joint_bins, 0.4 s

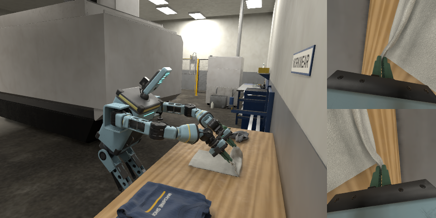R joints 117 15 -96 57 51 -50 -32, 801 -122 892, 75 1 -66, 66 2 75, 4. L joints 119 14 -99 58 50 -52 -26, 799 121 897, 76 2 -65, -65 -1 -76, 4. Torso joints 361. Base. Camera 922 -1373 1449, -41 89 -20, 91 42 2

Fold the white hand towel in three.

127 131 123 136 145 117 125 0 124 133 130 137 144 117 118 0 126 128 128 128
